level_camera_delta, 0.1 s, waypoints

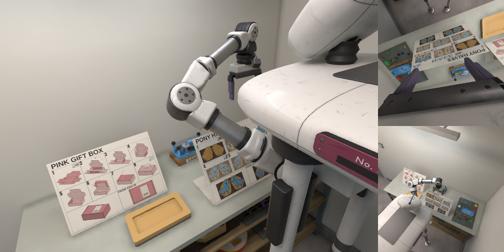R 195 294 804, 0 100 0, -91 0 -42, 110. Base. Camera 730, -4 46 89, 100 9 0

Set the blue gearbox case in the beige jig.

R500501500 B530449506
